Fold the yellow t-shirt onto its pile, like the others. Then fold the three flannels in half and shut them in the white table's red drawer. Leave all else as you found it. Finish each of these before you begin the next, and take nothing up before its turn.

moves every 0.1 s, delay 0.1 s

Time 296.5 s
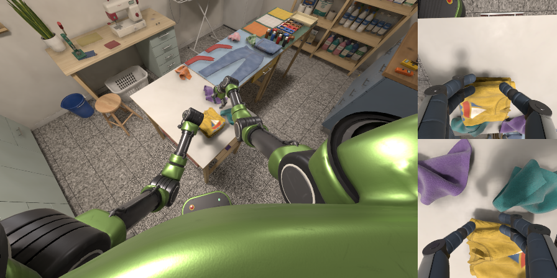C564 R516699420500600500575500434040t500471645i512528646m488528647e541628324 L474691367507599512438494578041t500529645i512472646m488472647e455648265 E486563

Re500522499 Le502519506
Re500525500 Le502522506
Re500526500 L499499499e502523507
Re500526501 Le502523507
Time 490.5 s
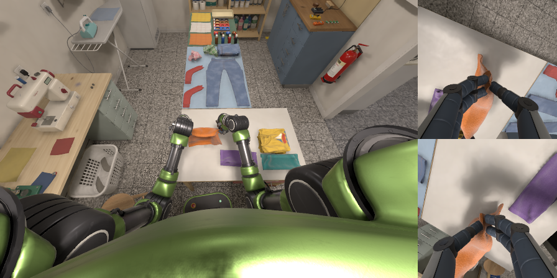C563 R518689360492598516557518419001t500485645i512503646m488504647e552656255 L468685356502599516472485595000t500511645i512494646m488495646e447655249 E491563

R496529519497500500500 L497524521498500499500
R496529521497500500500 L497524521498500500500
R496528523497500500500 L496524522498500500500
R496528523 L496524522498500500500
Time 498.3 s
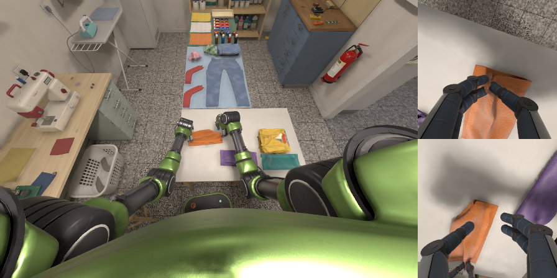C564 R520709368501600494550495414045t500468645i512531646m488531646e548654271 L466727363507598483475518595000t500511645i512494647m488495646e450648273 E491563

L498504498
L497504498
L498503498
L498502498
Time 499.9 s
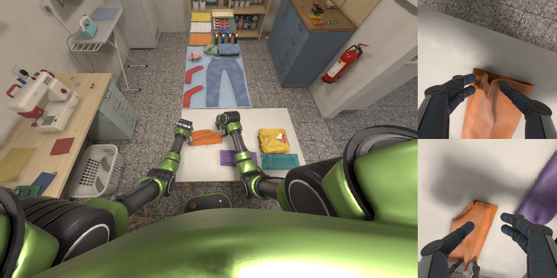C564 R520709368501600494550495414045t500468645i512531646m488531646e548654271 L465729362507598483475518595041t500529645i512471647m488472647e450648272 E491563

L500499498
hold
L499498498
L499498498
L499496498
L499495498
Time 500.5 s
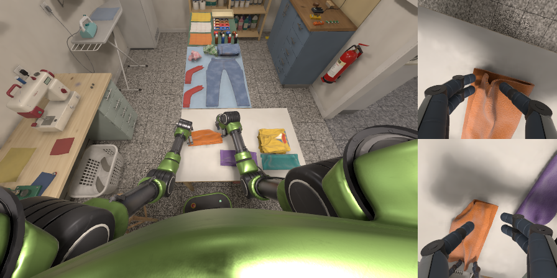C564 R520709368501600494550495414045t500468645i512531646m488531646e548654271 L465729362507598483475518595041t500529645i512472647m488472647e450649272 E491563

L499492498
L499489497
L499485497502499500500
L500483496503499501500
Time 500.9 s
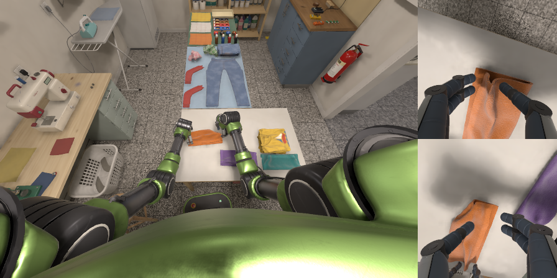C564 R520709368501600494550495414045t500468645i512531646m488531646e548654271 L464726361507598483475518595041t500529645i512472647m488472647e450649271 E491563

L500480496504498502500
L501477496505498503500
L501475495506497503500
L501473495506497503500
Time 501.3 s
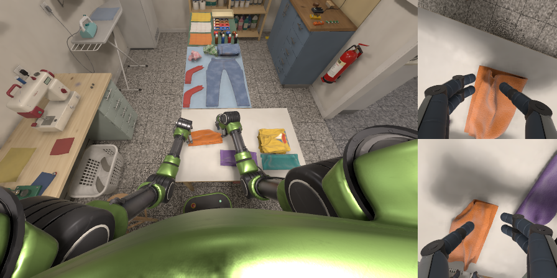C564 R520709368501600494550495414045t500468645i512531646m488531646e548654271 L464720361505599488473513595041t500529645i512472647m488472647e449651267 E491563

L502472495506497503500
L502473495505498503500
L502475495504498503500
L501478495503498502500
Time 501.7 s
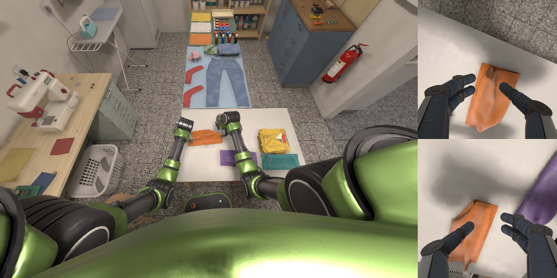C564 R520709368501600494550495414045t500468645i512531646m488531646e548654272 L465711360502600494470506595041t500529645i512472647m488472647e449652262 E491563

L501484497
hold
L500496498501500501500
hold
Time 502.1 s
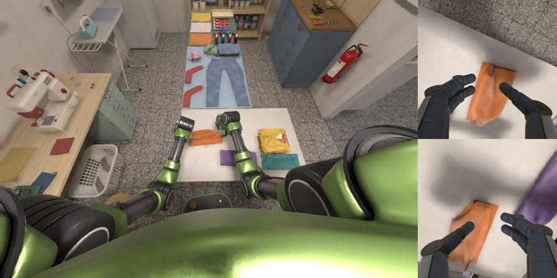C564 R520709368501600494550495414045t500468645i512531646m488531646e548654272 L465707359501600496468504595041t500529645i512472647m488472647e449653260 E491563

L500499499
L500499499500500500500
hold
B495496496
B487490489
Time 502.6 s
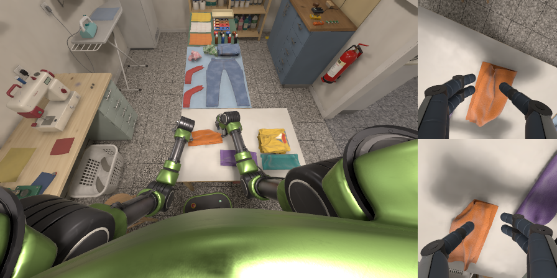C564 R520709368501600494550495414045t500468645i512531646m488531646e548654272 L465706359500600497468503595041t500529645i512472647m488472647e449653260 E491563

B478483481
B469476475
B461470469
B455466463
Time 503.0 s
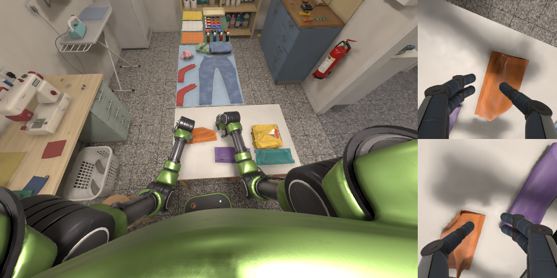C564 R521709367501600494550494414045t500468645i512531646m488531646e550654269 L466707358501600497468504595041t500529645i512472647m488472647e451653258 E491563

B451464459
B448462458
B447462457
B448462457
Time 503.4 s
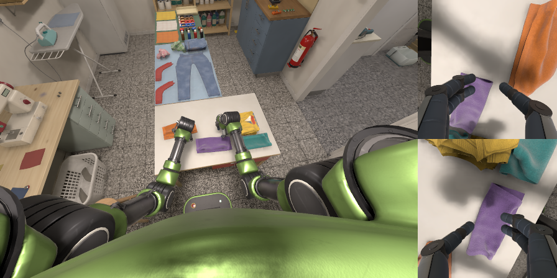C564 R520709368501600494550495414045t500468645i512531646m488531646e547654271 L465706358500600497468503595041t500529645i512472647m488472647e449653259 E491563

B451464459
B455467463
B461471467
B468475473
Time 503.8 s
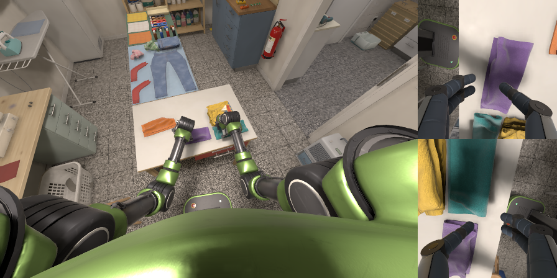C563 R519709368500600494550495414045t500468645i512531646m488531646e547654272 L464706359500600497468503595041t500529645i512472647m488472647e448653260 E491563

B476481480
B485489488
B494496495
hold
